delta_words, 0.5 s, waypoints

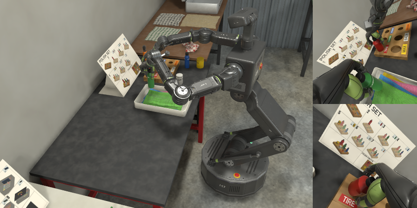R -115 1104 1864, 0 100 -1, -95 0 32, 71, tips 15 4 125, 24 90 126, 7 89 126, -10 41 64, -22 39 58. L -108 1033 1624, 0 100 1, 55 1 -84, 34, tips 15 -18 124, 24 -68 125, 7 -65 125, -10 -43 56, -22 -42 51. Base. Camera 1206, -4 61 79, 100 6 0

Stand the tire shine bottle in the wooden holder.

R up 14 close 1t500500500i500500500m500501500r500500502l500501502 L right 0 close 15t501485497i499508498m500506498r499500500l501501500 B500500500
